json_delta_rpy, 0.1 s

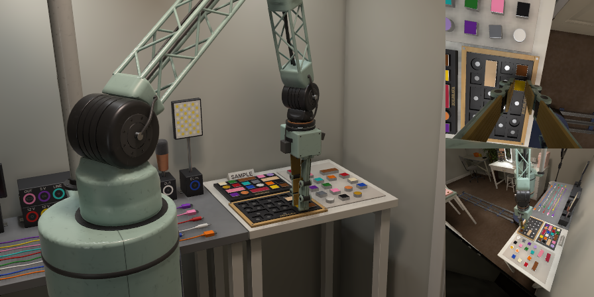R 652 342 37, 0 0 -100, -1 -100 0, 27. Base. Camera -182 -1168 795, 34 88 -32, 93 -37 -4

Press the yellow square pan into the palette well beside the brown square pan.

{"arm": {"position": {"x": 0.1, "y": 0.0, "z": -6.3}, "grip": 0.10}}
